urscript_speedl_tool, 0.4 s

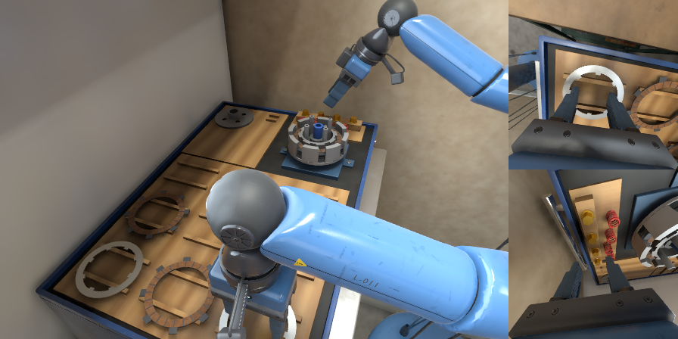R 177 389 746, -46 87 19, -38 0 -92, 46. L -22 446 212, 0 100 0, -92 0 38, 52. Base. Camera 476, -4 64 77, 100 6 0

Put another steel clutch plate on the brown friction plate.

speedl(in_tool([0.000, 0.000, 0.000, 0.00, 0.00, 0.00]), a=5) # right
rq_move(131) # right
speedl(in_tool([0.000, 0.001, 0.007, 0.00, -0.01, 0.00]), a=5) # left
rq_move(83) # left
set_base([0.000, 0.000, 0.000])
